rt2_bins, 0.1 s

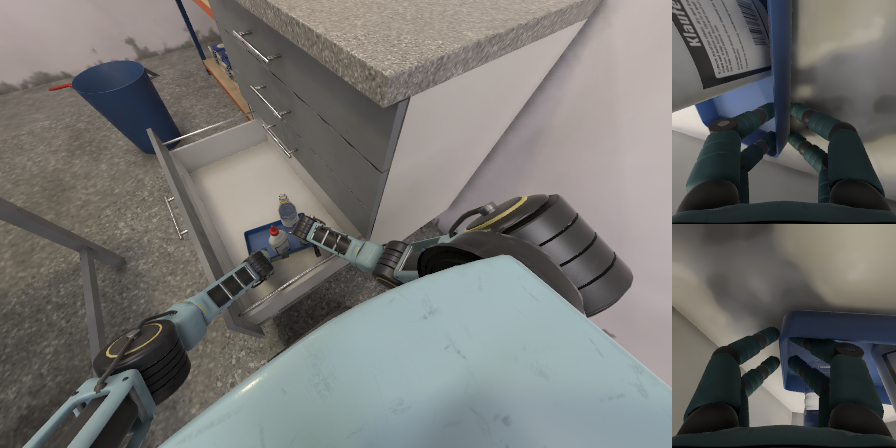R 510 -207 211, 35 -22 -91, 23 96 -14, 9, tips 19 -12 130, 19 12 128, -19 12 131, -19 -13 130. L 514 2 209, 47 -4 -88, -86 21 -46, 10, tips 19 13 131, 19 -13 131, -19 -14 131, -19 12 130. Camera 108 -40 991, 42 -30 -85, -57 -82 0

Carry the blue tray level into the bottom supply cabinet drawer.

0 128 128 128 128 128 128 177 128 129 128 128 130 128 128 128 128 128 130 128 128 128 128 128 128 128 184 128 125 128 128 128 128 128 128 128 128 125 128
